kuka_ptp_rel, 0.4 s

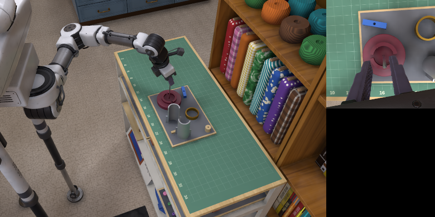R joints -85 89 78 117 -78 -92 122, 682 230 146, 27 15 -95, 46 -89 -1, 27. Torso joints 548. Camera 588 -737 1093, 5 65 -76, 100 -6 1

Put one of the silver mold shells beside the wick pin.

PTP_REL {A1 0.29, A2 0.96, A3 -1.65, A4 -0.43, A5 -1.51, A6 -1.04, A7 0.13}
